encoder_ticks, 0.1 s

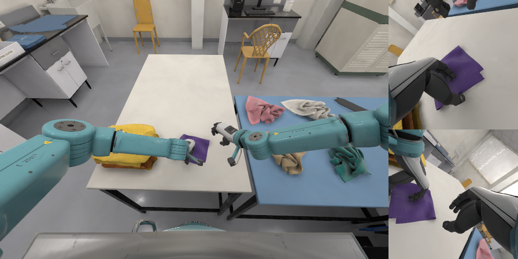R joints 84 39 -124 111 -8 -43 99, 480 -108 922, 30 11 -95, 80 51 31, 36, tips 15 21 124, 21 72 125, 4 72 125. L joints 67 16 -109 88 28 -58 86, 441 24 820, -10 2 -100, -97 23 10, 50, tips 15 -14 124, 20 -80 125, 4 -79 125. Torso joints 397. Base. Head 0 52. Camera 116 0 1447, 62 0 -79, 0 -100 0
3007,2495,634,3306,1962,1562,3178,36,15,21,124,21,72,125,4,72,125,2813,2233,803,3049,2363,1393,3030,50,15,-14,124,20,-80,125,4,-79,125,397,0,0,2048,2048,2639

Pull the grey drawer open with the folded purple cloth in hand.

3008,2495,634,3306,1962,1562,3178,36,15,21,124,21,73,125,4,72,125,2808,2242,802,3071,2352,1379,3041,50,15,-14,124,20,-80,125,4,-79,125,397,0,0,2048,2047,2639
